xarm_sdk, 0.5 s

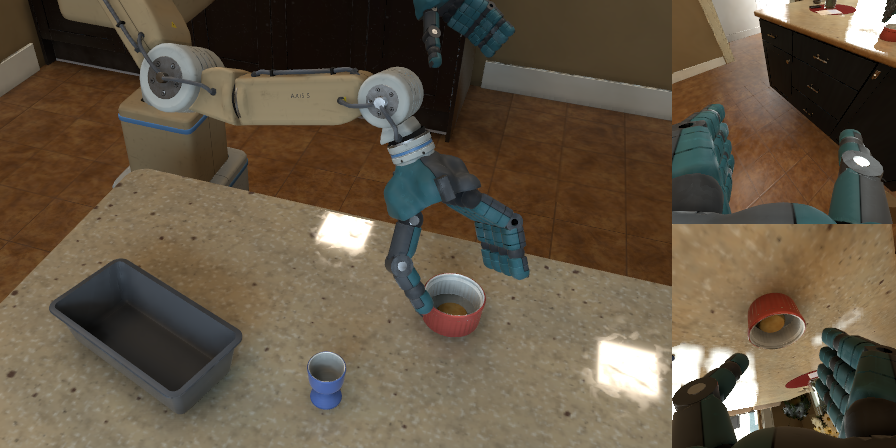R 748 -496 95, 53 -30 -80, 73 63 25, 103, tips 0 -66 181, 43 63 184, 14 63 184, -14 63 184, -43 63 184. L 628 261 81, 66 -51 -55, -62 -78 -2, 156, tips 0 97 180, 43 -93 183, 14 -93 183, -14 -93 183, -43 -93 183. Camera 772 -1182 741, -22 73 -64, 95 31 2
right.set_servo_cartesian([748.4, -496.2, 94.9, 162.9, 33.6, 121.2])
right.set_gripper_position(562)
right.move_thumb(0.0, -66.1, 180.7)
right.move_index(42.7, 63.2, 183.8)
right.move_middle(14.2, 63.2, 183.8)
right.move_ring(-14.2, 63.2, 183.8)
right.move_little(-42.7, 63.2, 183.8)
left.set_servo_cartesian([627.8, 261.4, 81.0, -177.9, -56.8, -40.3])
left.set_gripper_position(850)
left.move_thumb(0.0, 96.6, 180.2)
left.move_index(42.7, -93.4, 183.4)
left.move_middle(14.2, -93.4, 183.4)
left.move_ring(-14.2, -93.4, 183.4)
left.move_little(-42.7, -93.4, 183.4)

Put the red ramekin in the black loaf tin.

right.set_servo_cartesian([750.2, -494.1, 89.4, 164.0, 34.0, 122.8])
right.set_gripper_position(567)
right.move_thumb(0.0, -66.7, 180.6)
right.move_index(42.7, 63.6, 183.8)
right.move_middle(14.2, 63.6, 183.8)
right.move_ring(-14.2, 63.6, 183.8)
right.move_little(-42.7, 63.6, 183.8)
left.set_servo_cartesian([627.5, 261.5, 81.1, -177.8, -56.9, -40.3])
